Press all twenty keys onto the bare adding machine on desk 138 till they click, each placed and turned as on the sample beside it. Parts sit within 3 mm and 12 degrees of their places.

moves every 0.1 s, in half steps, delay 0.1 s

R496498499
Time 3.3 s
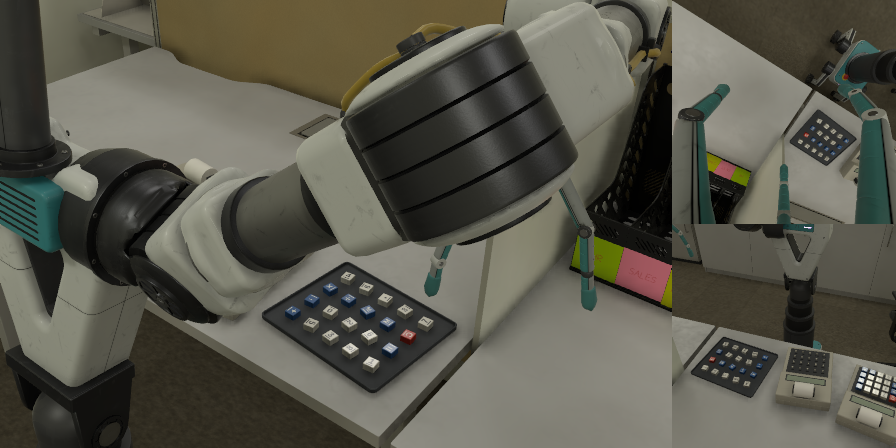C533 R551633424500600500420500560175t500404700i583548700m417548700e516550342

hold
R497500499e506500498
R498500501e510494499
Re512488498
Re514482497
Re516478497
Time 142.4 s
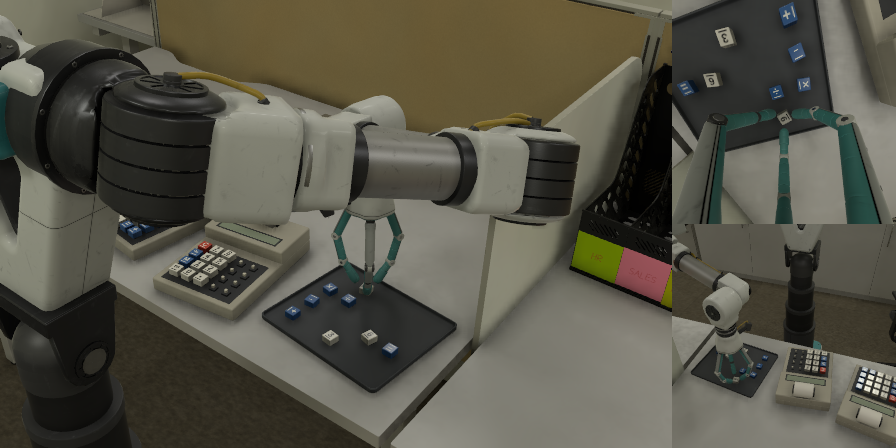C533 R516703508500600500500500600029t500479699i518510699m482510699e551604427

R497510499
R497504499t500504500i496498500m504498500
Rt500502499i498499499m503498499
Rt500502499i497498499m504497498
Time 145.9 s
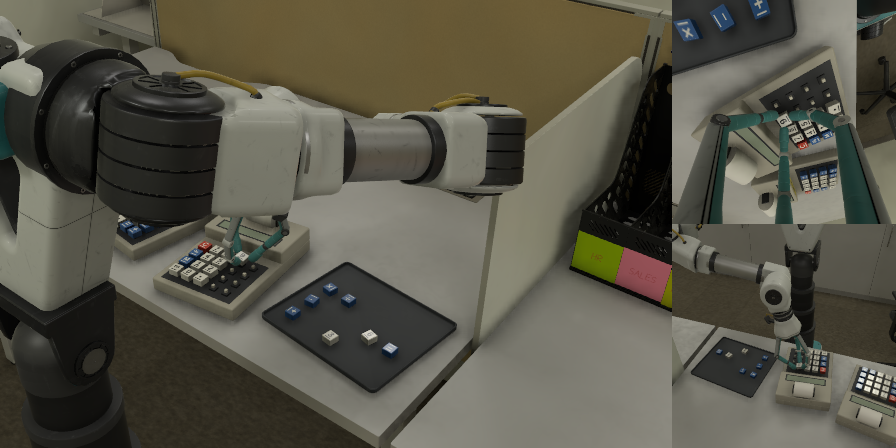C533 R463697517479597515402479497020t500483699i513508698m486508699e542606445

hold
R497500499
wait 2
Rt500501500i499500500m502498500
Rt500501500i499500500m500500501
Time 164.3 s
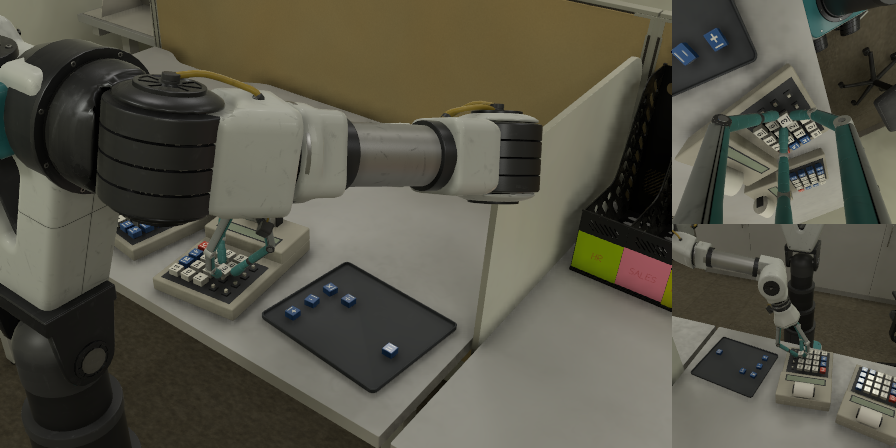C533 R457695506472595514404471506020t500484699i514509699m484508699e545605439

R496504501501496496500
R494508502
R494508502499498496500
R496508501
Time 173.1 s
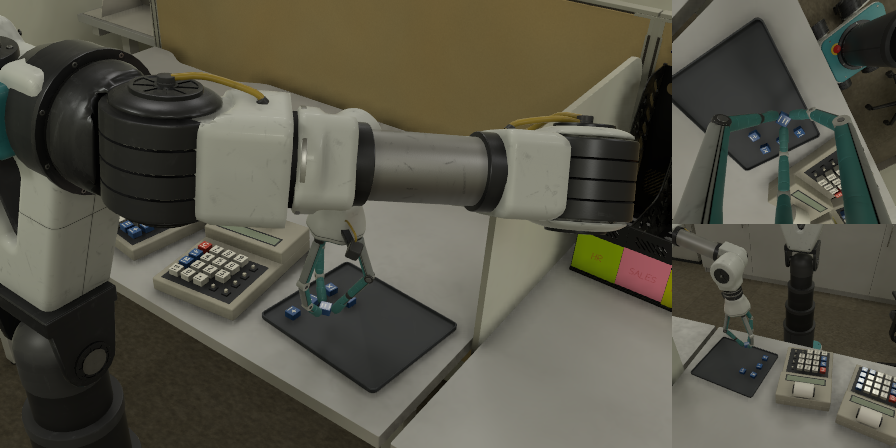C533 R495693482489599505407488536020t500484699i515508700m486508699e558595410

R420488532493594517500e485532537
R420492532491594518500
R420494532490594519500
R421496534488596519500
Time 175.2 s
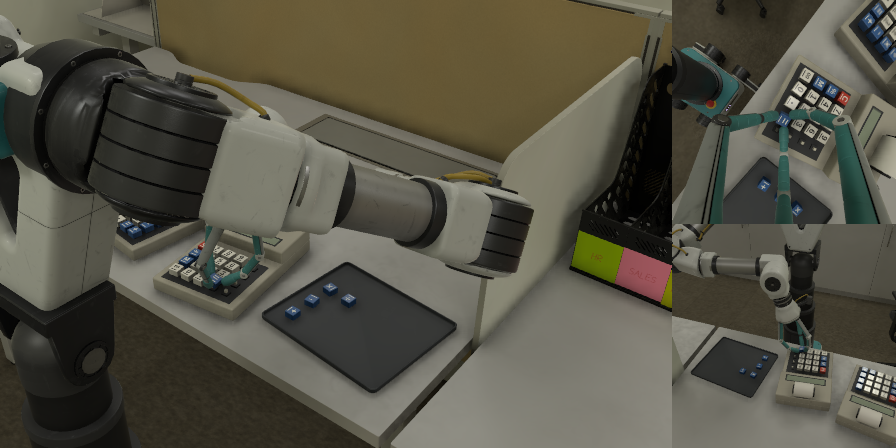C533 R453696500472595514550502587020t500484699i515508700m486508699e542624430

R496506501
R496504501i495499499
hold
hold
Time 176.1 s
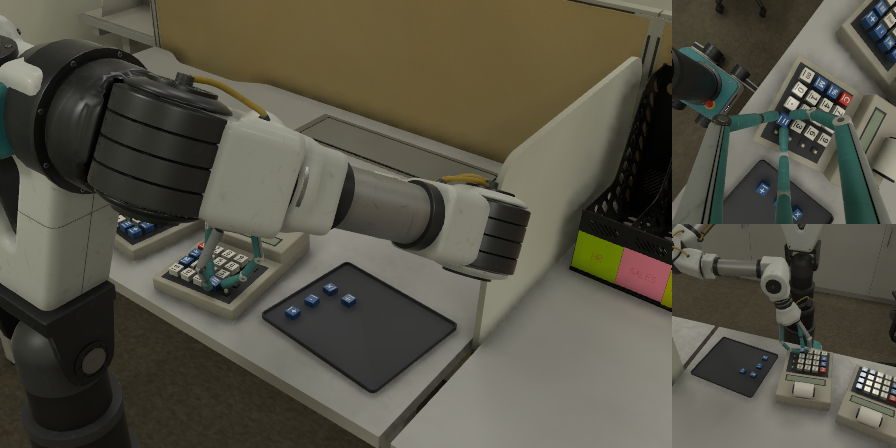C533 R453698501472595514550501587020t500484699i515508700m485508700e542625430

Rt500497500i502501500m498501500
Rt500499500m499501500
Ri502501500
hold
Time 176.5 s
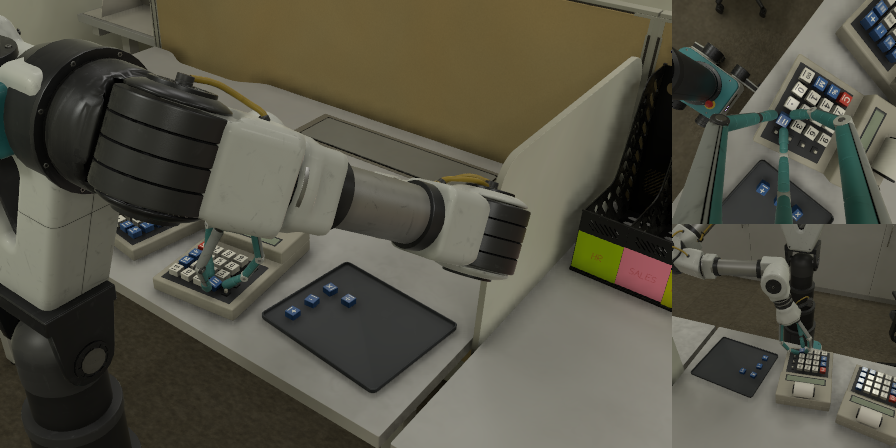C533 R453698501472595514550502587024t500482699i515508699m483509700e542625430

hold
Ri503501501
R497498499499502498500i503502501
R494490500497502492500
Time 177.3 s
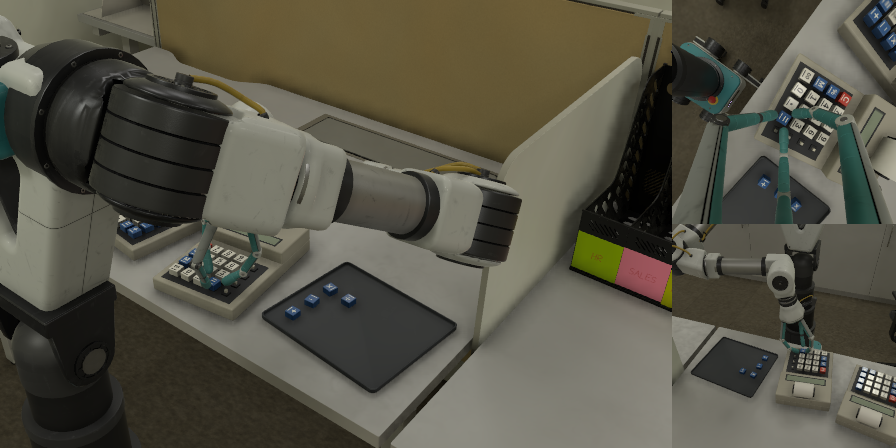C533 R453695501482598510550501586026t500482699i518510700m483509700e537622441

R485492505482500466500t500504500i494497499m505497500
R490496501488500479500t500506500i494497500m505497500
R496500499494500489500t500506500i495497500m505497500
Rt500505500i496497500m505497500
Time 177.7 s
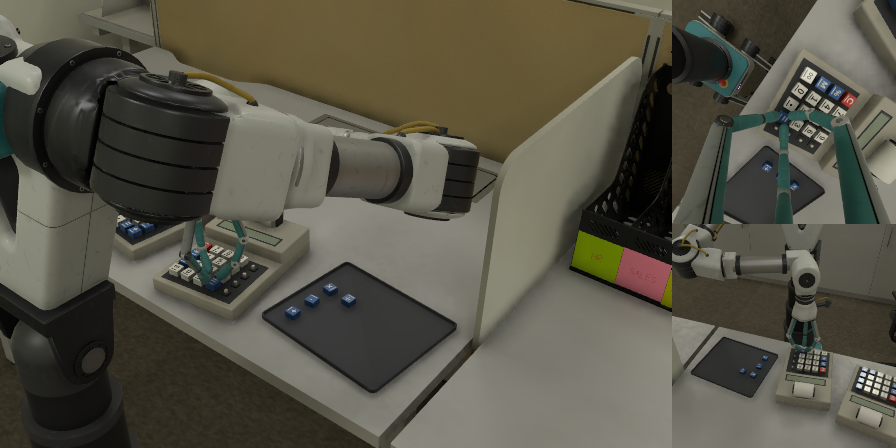C533 R452694501499600500550500586011t500489700i510506700m490505700e530618453

R499504498t500506500i495497500m505497500
R497510499t500506500i495497500m505497500
R497514499i495497500
R497518499t500505498i494496497m507496497
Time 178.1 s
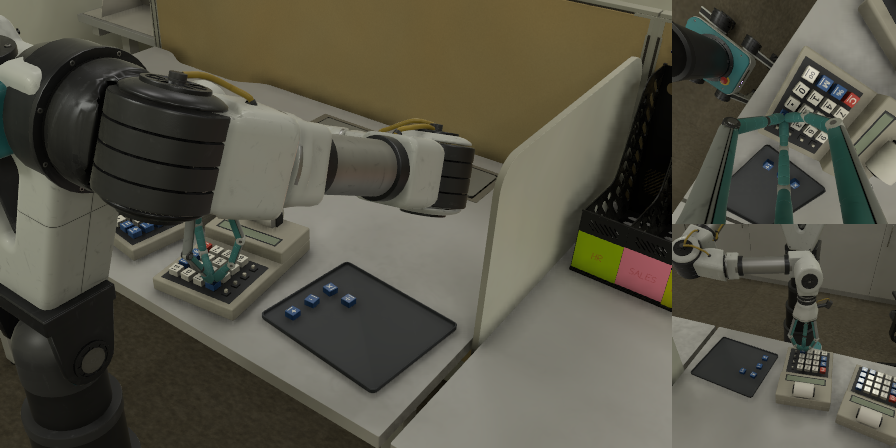C533 R452695501500600500550500586000t500494700i506503700m494503700e530619453

R497524499t500506498i493496497
Rt500506498
Rm507496498
hold
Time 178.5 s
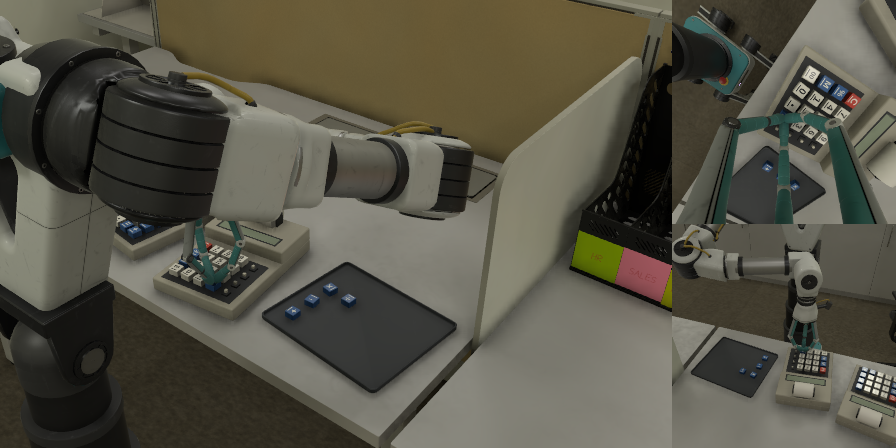C533 R452696501500600500550500586000t500495700i505503699m495503699e529619453

hold
R497506499
R500494500i494496498
R510486499500496500500t500500499i499499499m502499499
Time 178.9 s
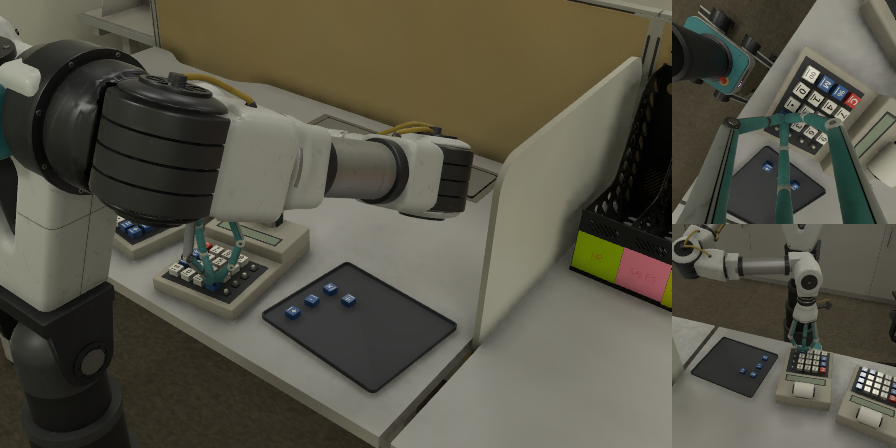C533 R452696501500600500550500586000t500495700i505503700m495503700e529619453

R527480499500490500500t500491499i507504499m493504499
R556478497500478500500t500485500i512507500m488507500
R586482497500466500500i511507500m488507500
R614488498500452500500t500493500e569448438
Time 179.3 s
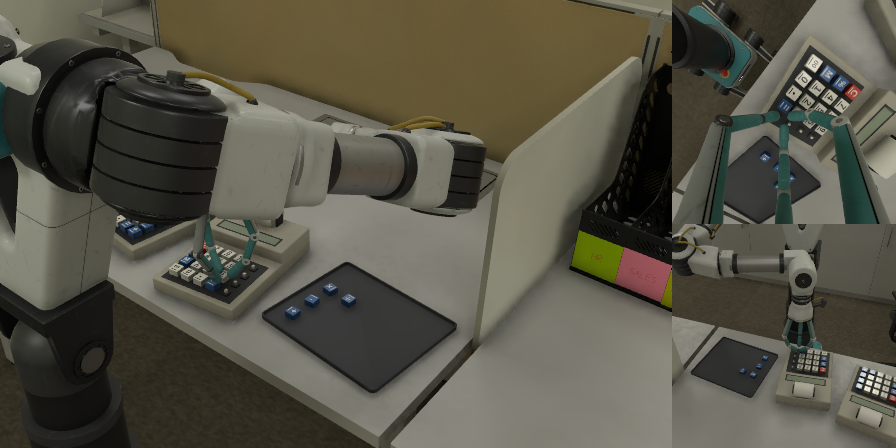C533 R461693501500600500540500591024t500481700i516509699m485509700e535615448

R630494497500444500500e572444426
R638498496500440500500i501500500e568446421
R638504496499440498500e559454420
R637512497499442498500e549464423
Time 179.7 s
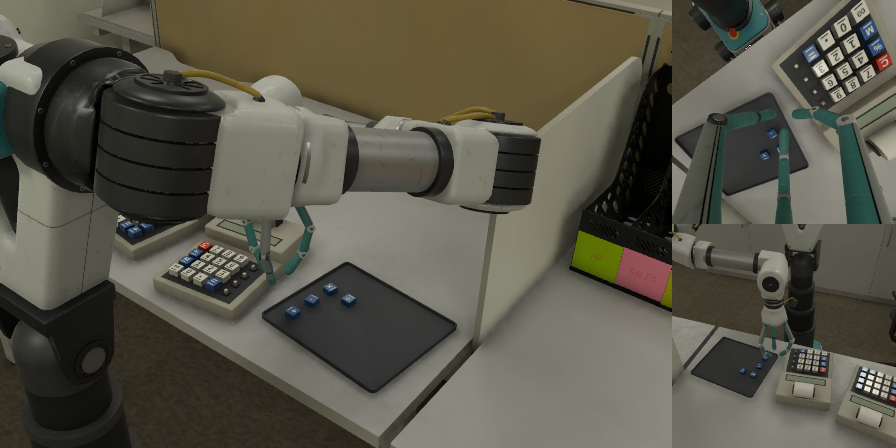C533 R484693500500600500507500600029t500479699i518510699m482511699e547606435

R628518497499444498500e539470431
R609528498500450500500
R584532498500458500500
R552530499502472499500
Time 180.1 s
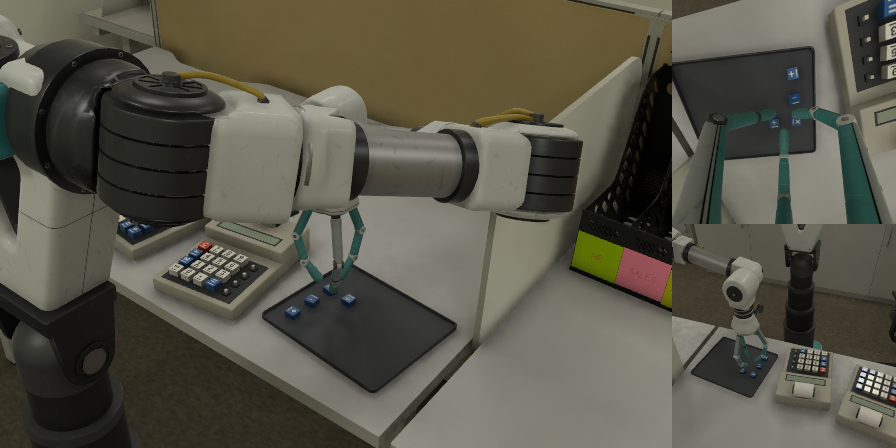C533 R505697500500600500477500597029t500479699i518510699m482511699e552602425

R525526500501484497500
R508514499
R500506500
hold
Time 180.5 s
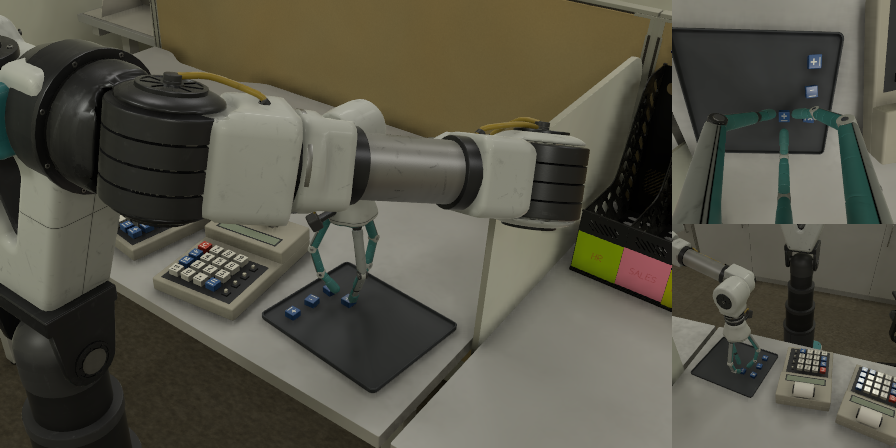C533 R508701499500600500470500595029t500479699i518510699m482511699e553603424

hold
hold
R498506501
R498514501500502500500
R497520499
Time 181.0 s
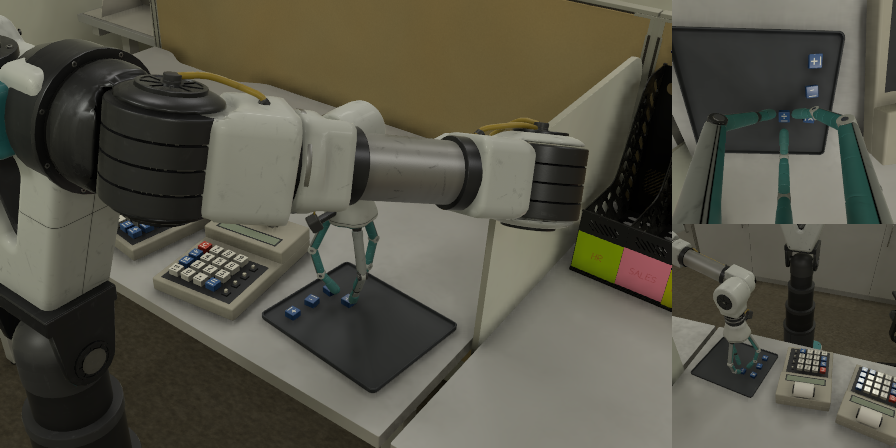C533 R508702500500600500470500595029t500479699i518510699m482511699e552604424

R496520499t500502500i498499500m502499500
R497514499t500504500i496498500m504498500
R498508501t500504500
Rt500504500i496498500m504498500
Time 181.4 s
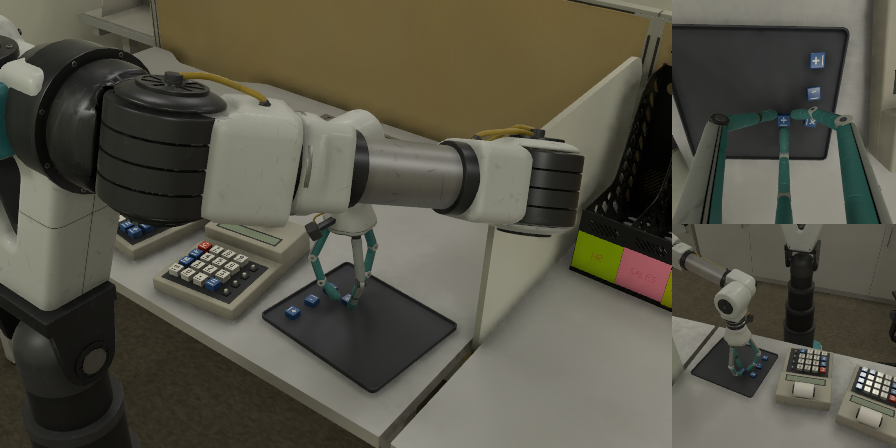C533 R508705500500600500471500596022t500482699i515509699m485509699e552606424

Rt500501500i499499500m501499500
R497500499t500503499i496497499m503498499
hold
Rt500504499i495497499m504497499
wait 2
R497494499i496497498
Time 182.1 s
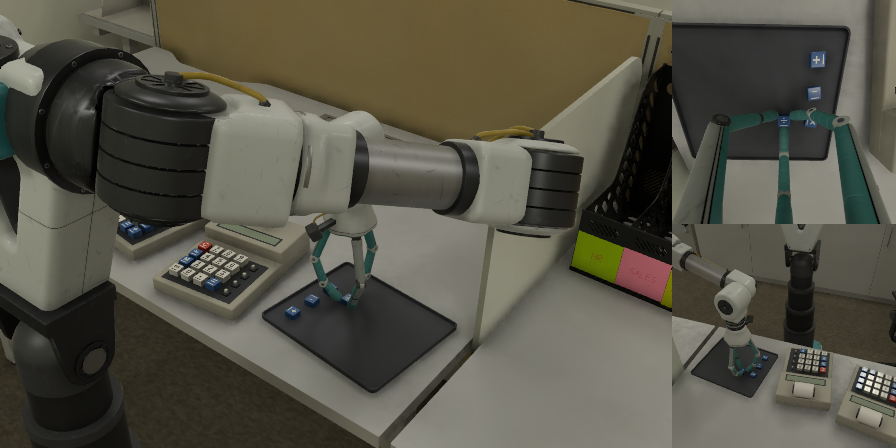C533 R508705500500600500471500596020t500484699i514509700m486508699e552606424

R497488499500496500500
R494478502501476502500
R491468503501450502500
R483464506503426503500e506464506
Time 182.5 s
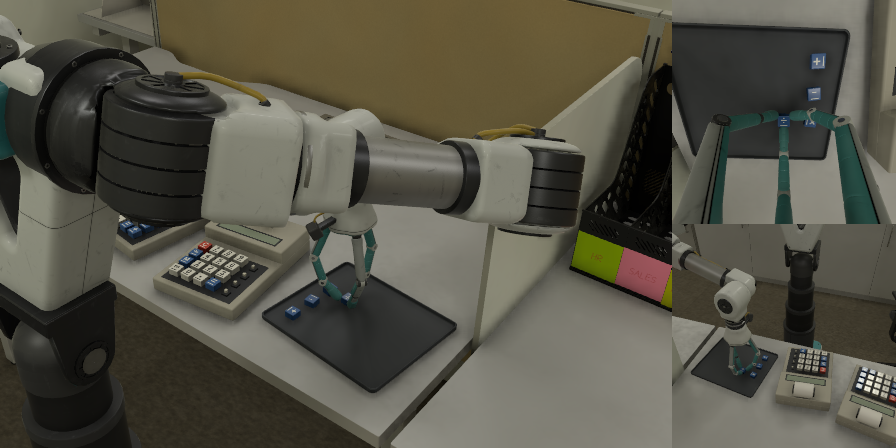C533 R508703500500600500463500593020t500483699i513509699m486508699e552604424

R477462506503410503500i497496499m504499499
R469464509506404504500
R466468512506402504500
R462474511508400506500
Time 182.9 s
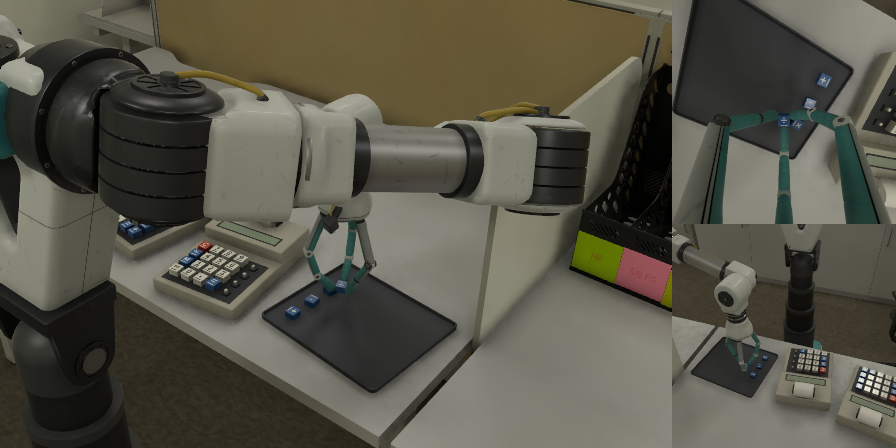C533 R504697501497600502421496562020t500483699i514508699m487508699e553598426

R458476515510400505500
R456482513510400505500e498482513
R456484513512400504500e497480516
R457486515514400504500e497482516
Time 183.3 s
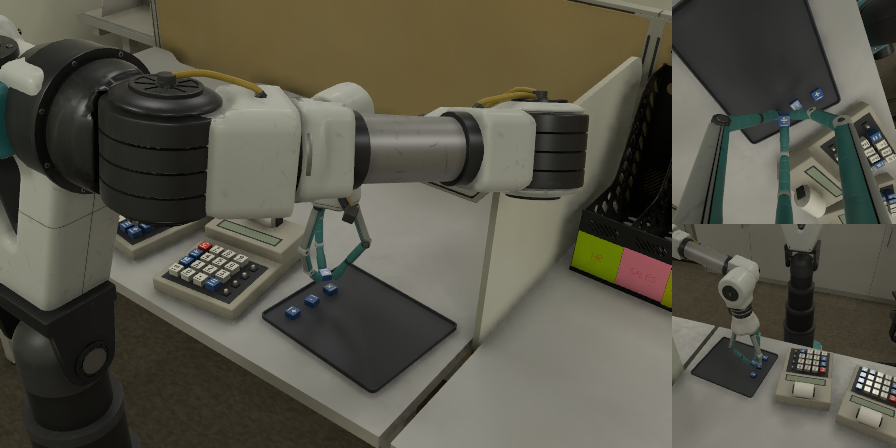C533 R497694504492600504401492506020t500483699i514508699m487509699e552595429

R456490513516402503500e496486514
R456492513518402502500e495492515
R454494514520402502500e496490512
R454496514520402502500i495497498m503497498
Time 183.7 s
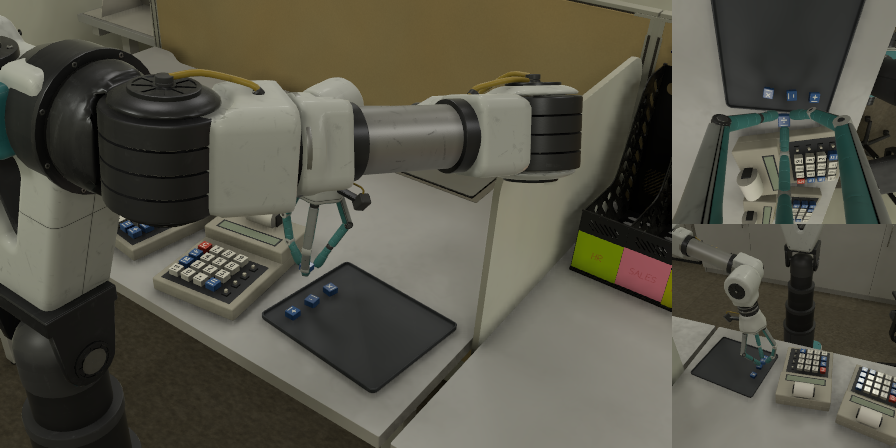C533 R489692506487599507415492448020t500483699i514508699m487509699e551593432

R455496516522402501500
R457498515523402500500
R457500515525402500500
R456502513527402497500
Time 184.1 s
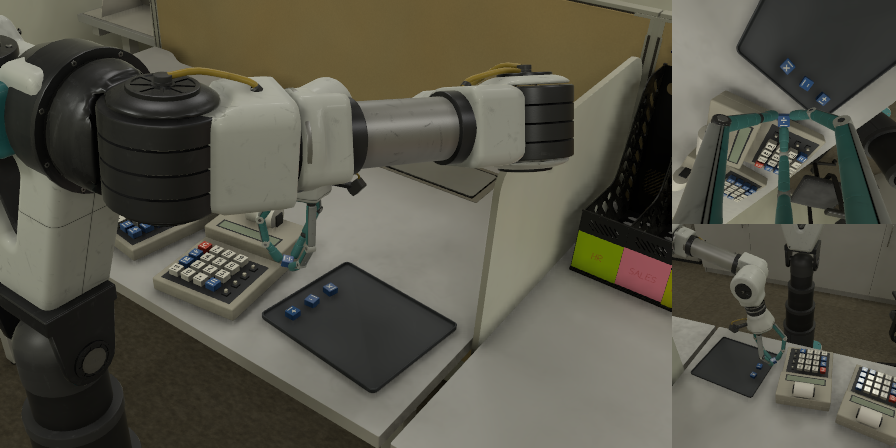C533 R481692509481598510458501409020t500483699i514508699m487508699e550592435

R456504513528404496500e490492520
R456506513528406496500e490492520
R458508515528410496500
R464510513524424496500
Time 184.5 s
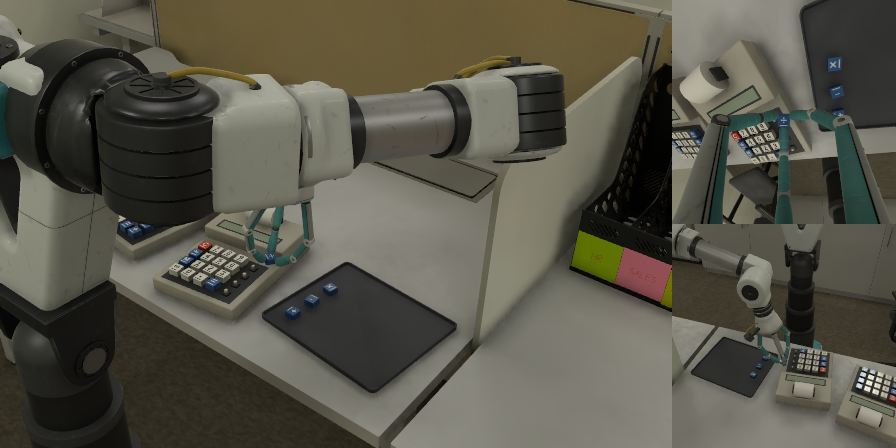C533 R474693512476596514515517403020t500483699i514508699m487508699e548591439

R471510508520440497500
R480510505512464498500
R488508502i496497499m503499500
hold
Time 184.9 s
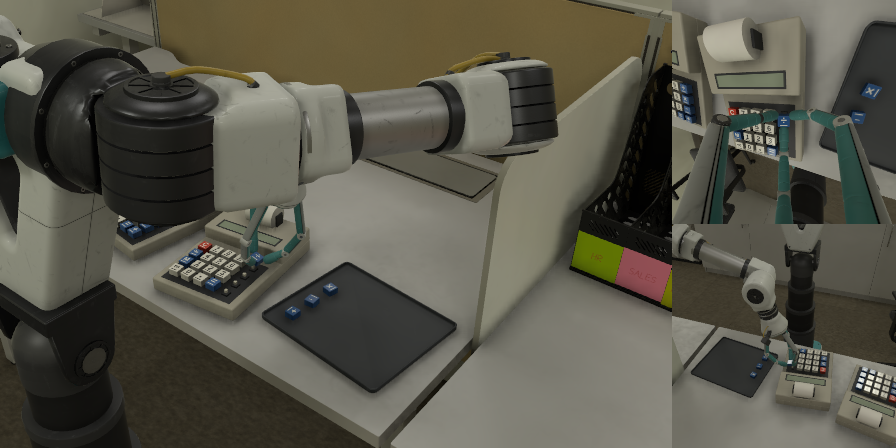C533 R469695514473595515546527415020t500483699i514508699m487508699e547591441

hold
hold
R496502501
R496504501
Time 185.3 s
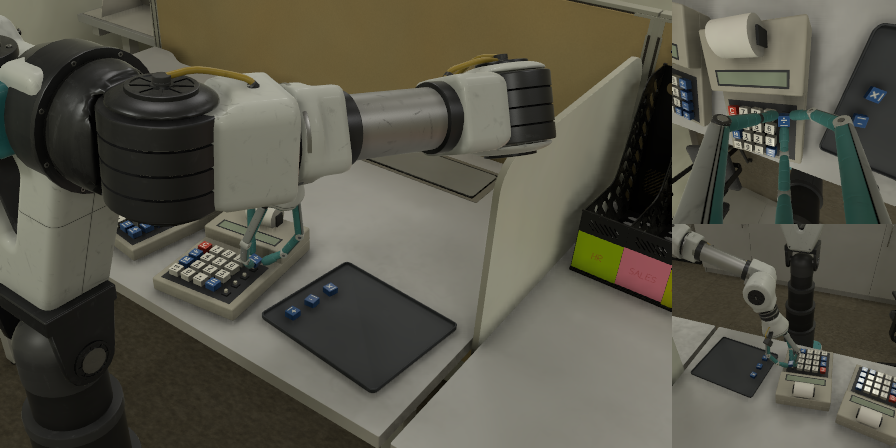C533 R469695514472595515546527416020t500484699i514508699m487508699e547592441

R494508502499500498500
R494508502
R494508502
hold
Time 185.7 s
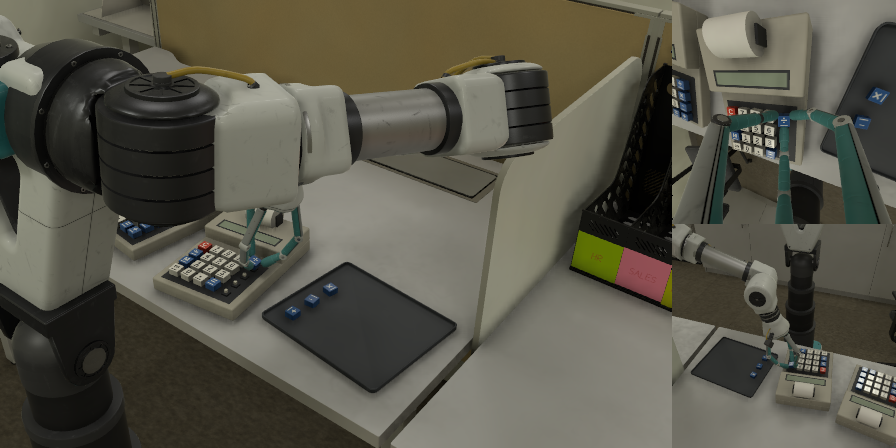C533 R468697514473595515546526415020t500484699i514508699m487508699e546593442

hold
hold
Rt500502499i497497499m502498499
Rt500501500i499499500m501499500
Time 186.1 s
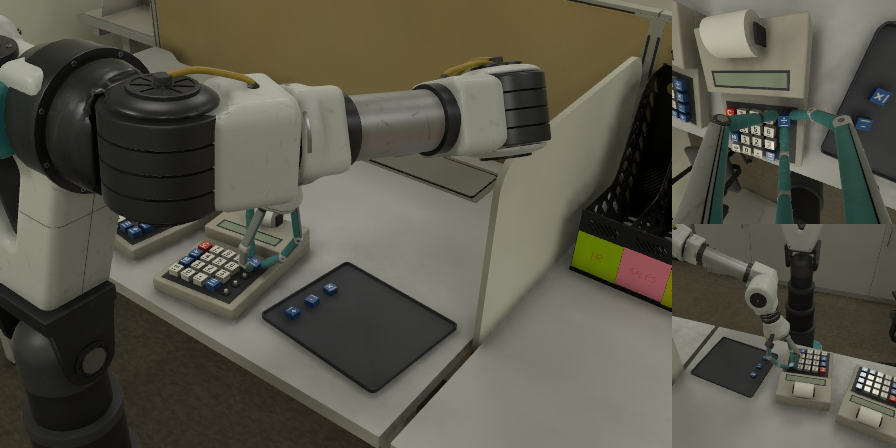C533 R468697514473595515546526415020t500484699i514508699m487508699e546593443

Rt500499500i501500500m499500500
Rt500499500i501501500m499501500
Rt500498500i502501500m498501500
hold
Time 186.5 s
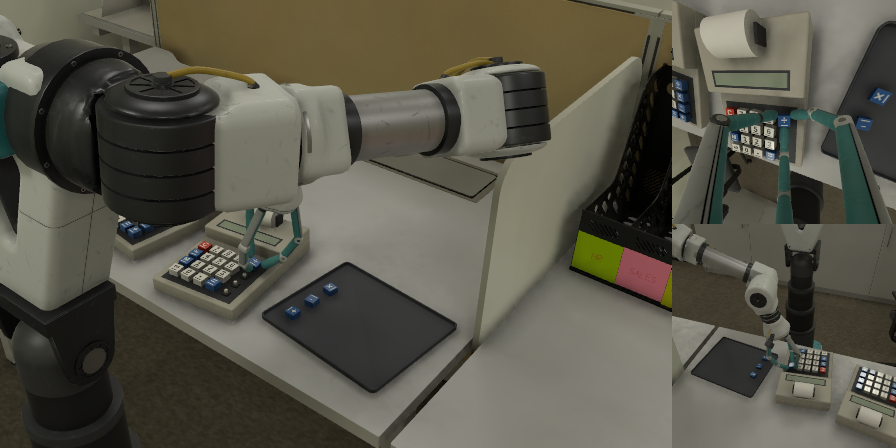C533 R468697514473595515546526415023t500482699i516510700m485509700e546593443

Rm498501500
hold
Rm499500500
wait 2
R496492499498500494500
R492484501493500486500
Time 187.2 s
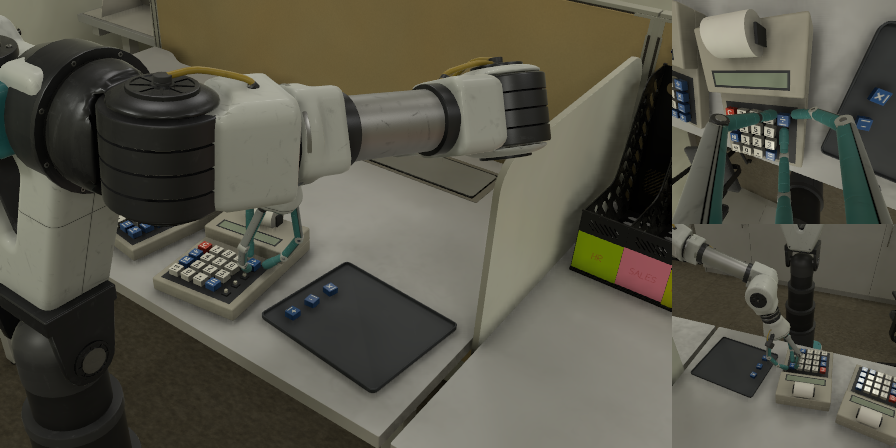C533 R468697514473595515546526415026t500481699i517510700m483510700e546593443

R489478504487498475500
R485478505482500466500t500502500i497498500m503498500
R483484506481500464500t500505500i495497500m505497500
R485490505482500466500
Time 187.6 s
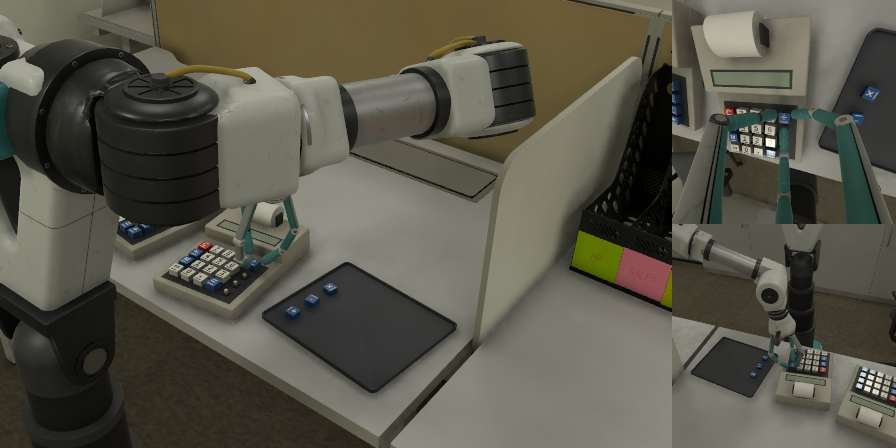C533 R468694515487599507550513414023t500482699i515509700m485509700e538587455

R491496503488500477500t500505500i495497500m505497500
R494500502t500505500i495497500m505497500
R497504499t500505500i495497500m505497500
R499504498t500505500i495497500m505497500
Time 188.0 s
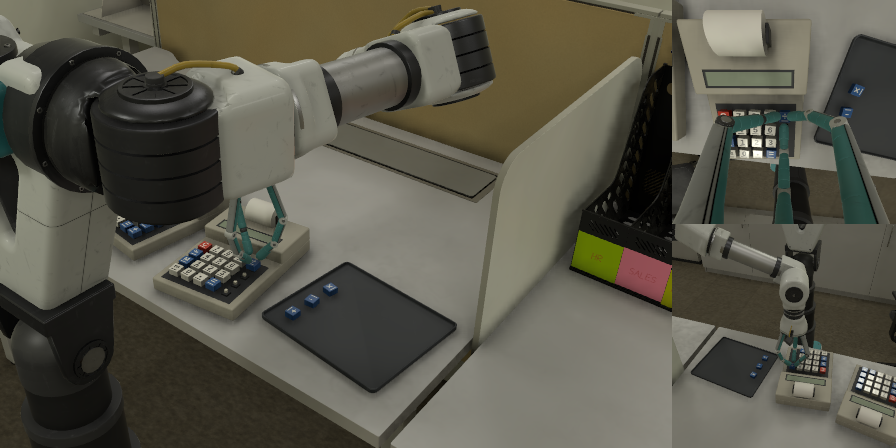C533 R467694515500600500550500414008t500489699i509505700m491505700e532585461

R497508499t500505500i495497500m505497500
R497512499t500505500i496497500m504497500
R497518499t500501500i497498499m503498499
R497522499t500504498i493496497m507496497
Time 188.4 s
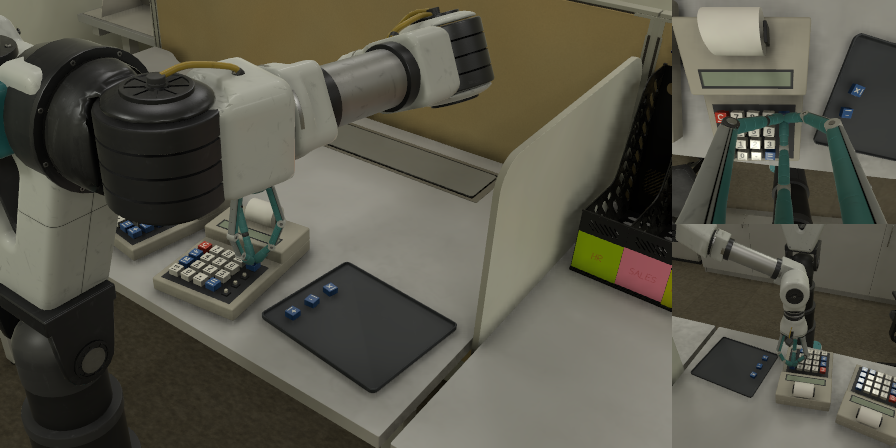C533 R468695515500600500550500414000t500494700i505503700m495503700e532586461

R498522501
R498520501
Rt500504499
hold
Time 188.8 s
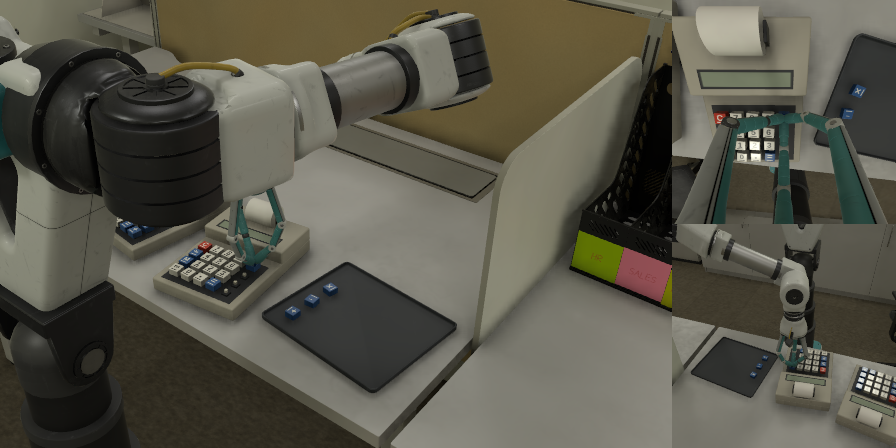C533 R468696515500600501550501414000t500495699i505503699m495503699e532586462

hold
R497506499
R497492499m506496499
R501482497500504500500t500499500i498498500m502499500
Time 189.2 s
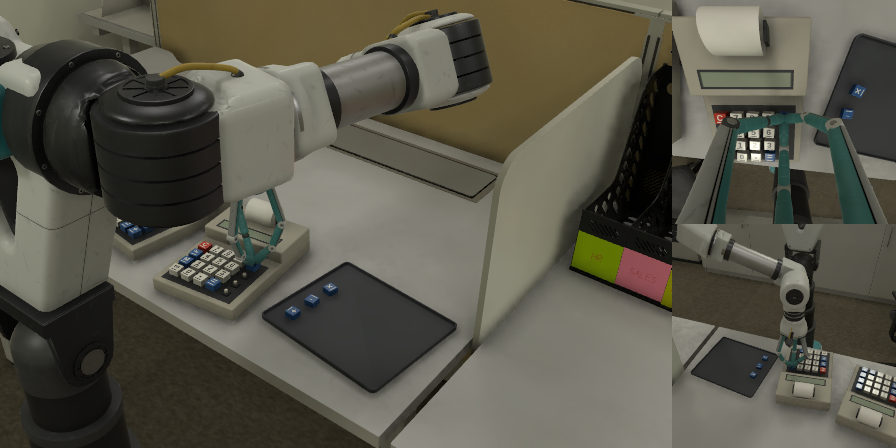C533 R468696515500600500550500414000t500494699i505503699m495503699e532586462

R509474495500510500500t500491500i507504500m493504500
R528472490500522500500t500486500i512507500m488507500
R549474487500536500500t500488500i512507500m488507500
R571482484500550500500e544484451
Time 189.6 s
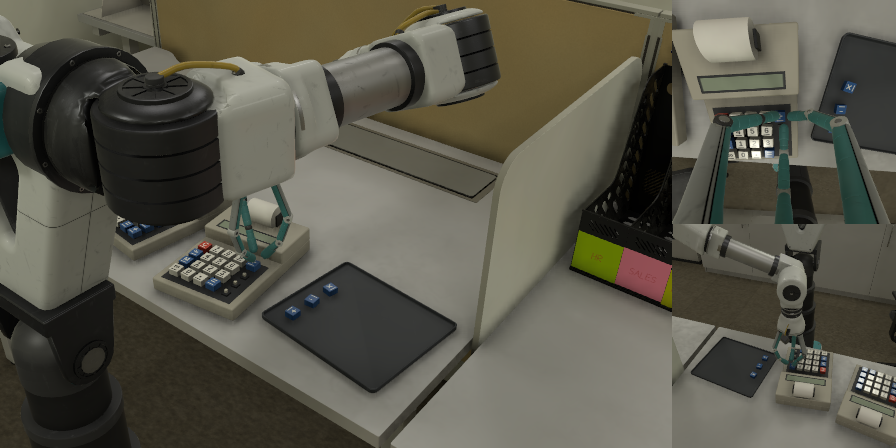C533 R472692514500600500540500408024t500481699i515509700m484509700e536584458

R583490482500558500500
R588502480500562500500
R588512480500562500500
R584522481500562500500
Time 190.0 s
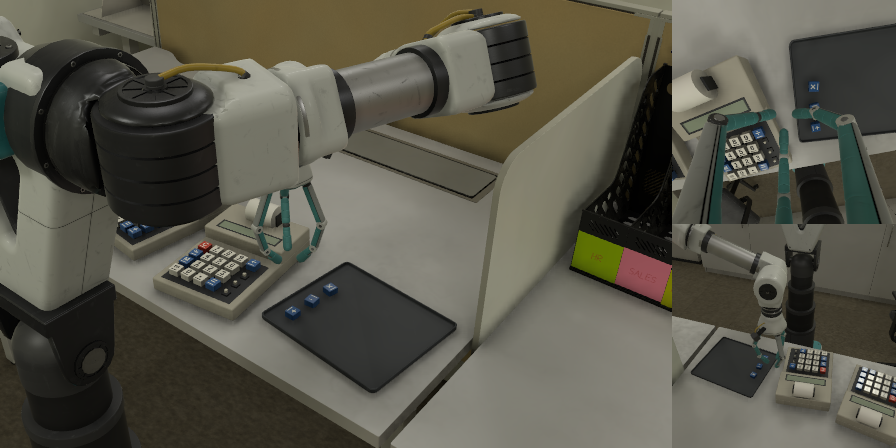C533 R487692510500600501505501400029t500479699i518510700m482510700e544583448

R579530483500560500500
R560536485499552498500
R544538491499542498500
R523532494499528498500
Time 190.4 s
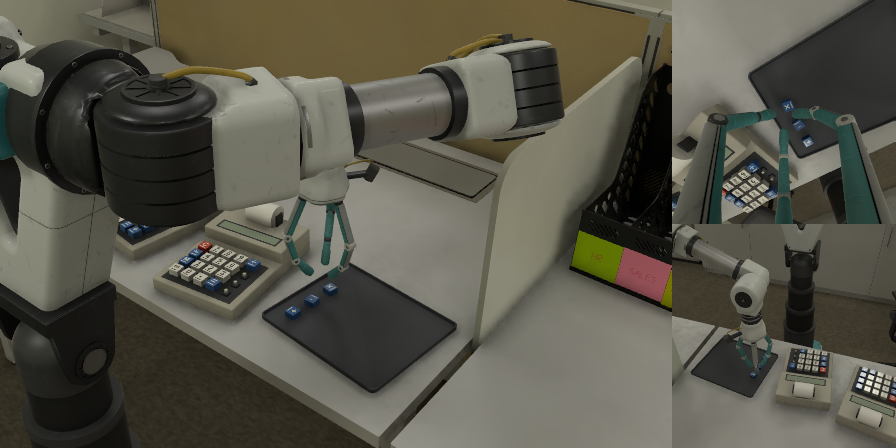C533 R499698508500600500473500404029t500479699i518510700m482510700e548587440

R509522497
R502510499500506500500
hold
hold
